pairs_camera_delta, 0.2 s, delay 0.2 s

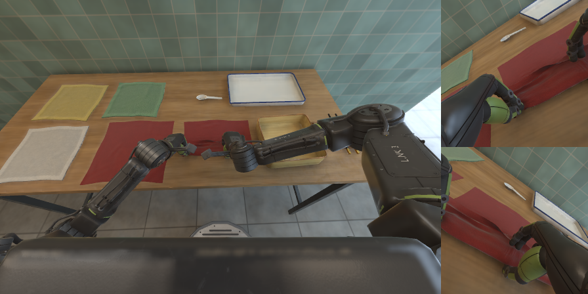R 23 10 654, -12 40 91, -4 -92 40, 40, tips 16 19 125, 24 74 126, 6 74 125, -10 40 66, -21 39 59. L -140 23 651, 17 50 85, 3 86 -51, 0, tips 15 -44 124, 24 -46 124, 7 -50 125, -10 -43 56, -22 -42 51. Base. Head 0 57. Camera 576, 0 -54 -84

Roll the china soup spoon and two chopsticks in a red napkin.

R: position x=+0 y=-1 z=+1 rotation rx=+0.4 ry=+0.0 rz=+0.0 grip=-7 thumb thumb_x=-1 thumb_y=+5 thumb_z=-1 index index_x=+0 index_y=-6 index_z=+0 middle middle_x=+1 middle_y=-4 middle_z=+0 ring ring_x=-1 ring_y=+0 ring_z=+0 little little_x=+0 little_y=+0 little_z=+0 | L: position x=-1 y=+2 z=+2 rotation rx=-0.2 ry=-0.1 rz=+0.1 thumb thumb_x=+3 thumb_y=-28 thumb_z=-14 index index_x=-5 index_y=+12 index_z=-5 middle middle_x=-2 middle_y=+12 middle_z=-7 ring ring_x=+0 ring_y=+0 ring_z=+0 little little_x=+1 little_y=+1 little_z=+0 | base forward=+0 left=+0 turn_left=+0.0
